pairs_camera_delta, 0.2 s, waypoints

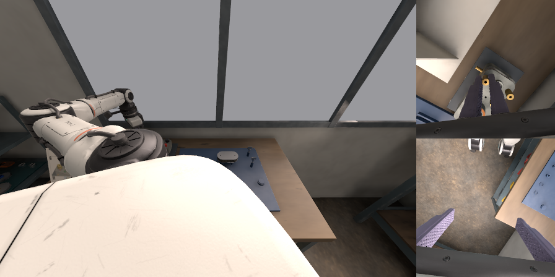R 347 101 136, 0 79 62, -34 -58 74, 128. L -362 21 759, 0 79 62, -67 -46 59, 14. Base. Head 70 38. Camera 586, 0 -79 -61

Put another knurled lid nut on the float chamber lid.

R: position x=+0 y=+0 z=+0 | L: position x=+0 y=+1 z=+1 rotation rx=+0.0 ry=+21.7 rz=+16.9 grip=-14 | base forward=+0 left=+0 turn_left=+0.0 | head pan=-0.1 tilt=+0.0
